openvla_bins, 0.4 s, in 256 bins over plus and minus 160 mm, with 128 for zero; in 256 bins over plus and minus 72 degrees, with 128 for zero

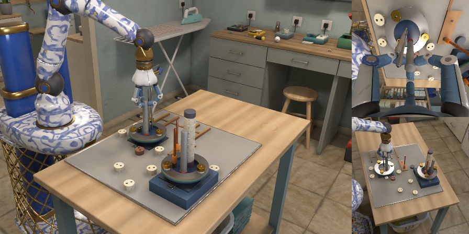R -116 -44 1279, -2 90 44, 43 41 -81, 19, tips 0 -18 131, 14 9 131, -16 9 131. Base. Camera 1538, 1 -90 -45

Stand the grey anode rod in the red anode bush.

127 127 127 128 103 116 49 128 125 128 132 130 128 125 130 128 128 128 128
